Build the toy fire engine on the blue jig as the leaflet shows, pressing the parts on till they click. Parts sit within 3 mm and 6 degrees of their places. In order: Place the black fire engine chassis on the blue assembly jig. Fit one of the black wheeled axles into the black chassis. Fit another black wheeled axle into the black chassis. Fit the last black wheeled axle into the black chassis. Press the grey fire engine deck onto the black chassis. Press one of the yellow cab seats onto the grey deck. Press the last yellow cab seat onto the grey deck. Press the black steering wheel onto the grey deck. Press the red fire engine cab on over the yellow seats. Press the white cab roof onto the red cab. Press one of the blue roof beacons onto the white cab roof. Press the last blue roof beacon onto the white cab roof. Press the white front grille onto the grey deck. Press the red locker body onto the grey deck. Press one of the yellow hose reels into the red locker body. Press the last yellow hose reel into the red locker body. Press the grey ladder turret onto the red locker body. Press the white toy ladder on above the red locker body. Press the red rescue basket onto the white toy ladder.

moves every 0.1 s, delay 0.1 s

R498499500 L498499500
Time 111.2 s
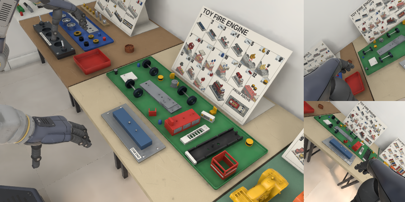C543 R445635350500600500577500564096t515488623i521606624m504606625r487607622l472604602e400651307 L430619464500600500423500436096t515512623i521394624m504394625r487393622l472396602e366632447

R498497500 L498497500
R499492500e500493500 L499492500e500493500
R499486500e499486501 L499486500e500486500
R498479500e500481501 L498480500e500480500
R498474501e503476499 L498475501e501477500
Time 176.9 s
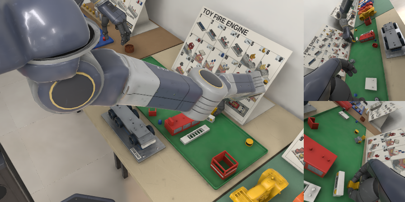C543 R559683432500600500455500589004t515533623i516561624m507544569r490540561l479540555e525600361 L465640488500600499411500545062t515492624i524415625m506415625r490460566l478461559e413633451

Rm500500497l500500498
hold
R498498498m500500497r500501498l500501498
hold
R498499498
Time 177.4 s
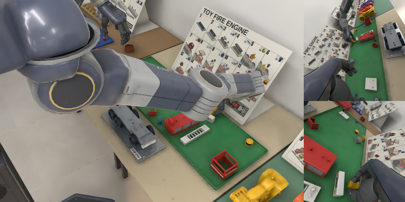C543 R559683432500600500455500589004t515533623i516561624m507544565r491540558l479540553e526600361 L465640488500600499411500545062t515492624i524415625m506415625r490460566l478461559e413633451

Rm500501499r499501499l500501499
hold
R498495499
R498486499m500501499r500501499
R496477497500498499500e513488483
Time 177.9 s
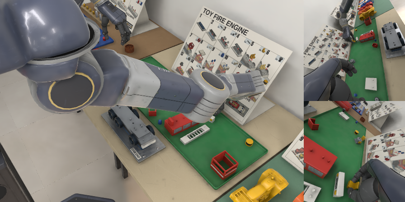C543 R559681432500600500455500589005t515533623i516561624m507545563r490542557l478542552e527599358 L465640488500600499411500545062t515492624i524415625m506415625r490460566l478461559e413633451

R489469494500492500500e515484479 Le497499502
R479469490500485500500
R467479485500477500500
R459488482500471501500
R457492481500469501500e502498494
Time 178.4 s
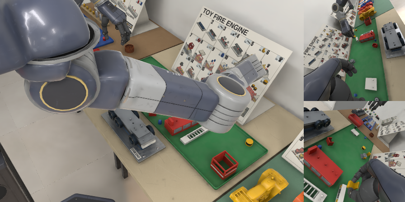C543 R548669427501600500432500573005t515533623i516561624m507545562r490542556l478542551e533594348 L465640488500600499411500545062t515492624i524415625m506415625r490460566l478461559e412633451

R457494481500468500500e502495497
R456493481500468500500e502496499
R456493481499468501500e501496502 L499500499
R457494481499469501500e501496505
R456494482500469501500e500497506
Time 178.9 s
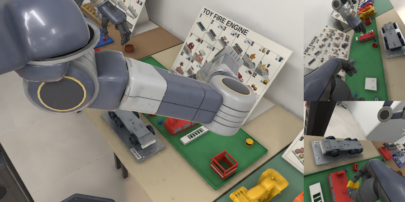C543 R522665416500600500401500516005t515533623i516561624m507545562r490542556l478542551e534591345 L465640488500600499411500545062t515492624i524415625m506415625r490460566l478461559e412633451

R456493481500468501500e500496509
R457493481499468500500e500495512
R458494482499469500500e499496514
R460495483500471501500e498497515
R465497485500475501500e497498515
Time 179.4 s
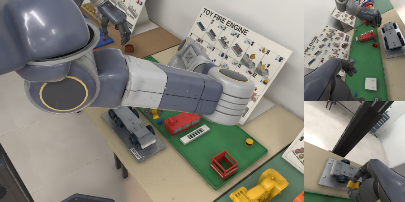C543 R501662407500600500407500463005t515533623i516561624m507545562r490542556l478542551e534589348 L465640488500600499411500545062t515492624i524415625m506415625r490460566l478461559e412633451

R474503488500482500500e496501514
R486510494500490500500
R495512497
R498507498
hold
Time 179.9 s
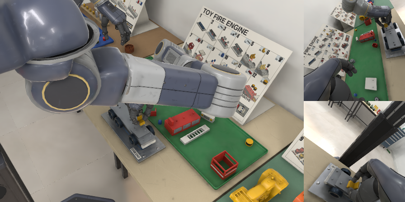C543 R492666403500600500418500443005t515533623i516561624m507545562r490542556l478542551e533591354 L465640488500600499411500545062t515492624i524415625m506415625r490460566l478461559e412633451

R500500499500500500500
hold
R499500500499500500500
R499501502497499501500
R499502502497499502500
R500504501
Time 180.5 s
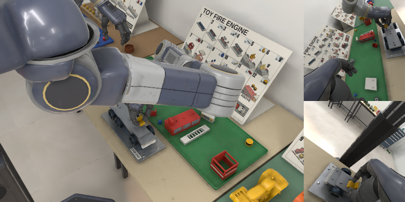C543 R492667404499600497418497442005t515533623i516561624m507545562r490542556l478542551e531591356 L465640488500600499411500545062t515492624i524415625m506415625r490460566l478461559e412633451

R500504500
R500504499
R500504499
R499504499
R499504499
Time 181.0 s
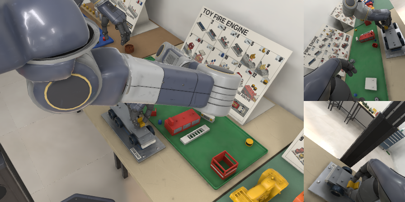C543 R492669404498600497419496442005t515533623i516561624m507545562r490542556l478542551e531593357 L465640488500600499411500545062t515492624i524415625m506415625r490460566l478461559e412633451

R500504499
R500503499
R499504499
R499505499
R500506499
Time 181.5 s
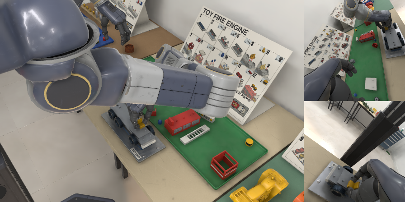C543 R492670404498600497418496442005t516533623i516561624m507545562r490542556l478542551e530593357 L465640488500600499411500545062t515492624i524415625m506415625r490460566l478461559e412633451

R500500499
hold
hold
Rt500513496r500501499l500500499
hold
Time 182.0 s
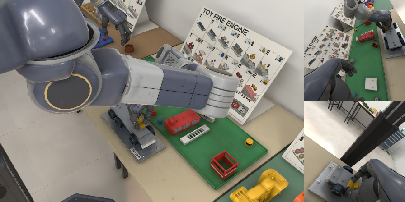C543 R492670404498600497418496442005t516533623i516561624m507545562r490543556l478542551e530594356 L465640488500600499411500545062t515492624i524415625m506415625r490460566l478461559e412633451

hold
Rt500508498i501492498
R500501500t500501500i500499500l500500501
Rt500499500i500501500
Rt500499500i500501500
Rr500499500
R499501499
hold
Lt500502500i499497501m500505499
Lt500508500i496490501m499521490
Ri500501500 Lt500515500i494484500m499535472
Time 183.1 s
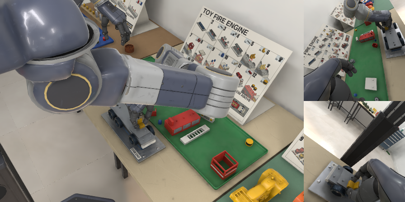C543 R492670404498600497418496442007t515531623i516562624m507545562r490542556l478542551e530594357 L465640488500600499411500545062t515494625i523411626m506422623r490460566l478461559e412633451

Lt500518499i494484498m500534457
Lt500513498i495490497m502520464
hold
Lm500502493
Lm500500495
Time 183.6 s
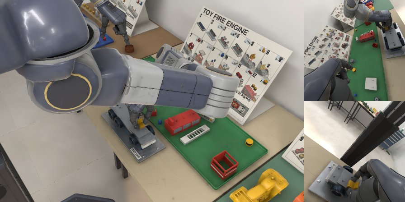C543 R492670404498600497418496442008t515531623i516562624m507545562r490542556l478542551e530594357 L465640488500600499411500545071t515511623i516395624m506456579r490460566l478461559e412633451

Lt500496501i499503501m500500496
R500494499 L504501499500495500500t500485501i499517502
R500485499t501500499i499501501 L511505498500488500500t500483501i500518502
R504477496500504500500 L518508497500480500500t500486501i500515501
R509472492500510499500t500498500m500498503r500500503l500500501e511485481 L523510498500474500500t500487500i500512500
